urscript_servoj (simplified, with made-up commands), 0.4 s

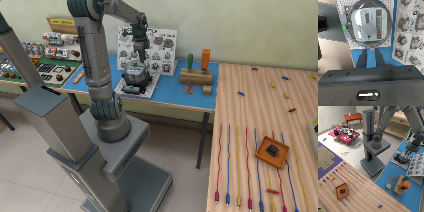R joints -36 12 -27 116 7 54 -101, 464 81 191, 0 0 -100, 96 27 0, 20. Torso joints 455. Base. Camera -325 -520 824, 58 38 -72, 50 -87 -6
servoj([-0.6226, 0.2104, -0.4788, 2.0164, 0.1212, 0.9434, -1.7582])
rq_move(209)
set_torso([0.455])
set_base([0.000, 0.000, 0.0000])

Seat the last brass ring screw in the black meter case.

servoj([-0.4095, 0.3515, -0.4267, 2.0672, 0.3644, 0.8159, -2.0909])
set_base([0.000, 0.000, -0.0001])
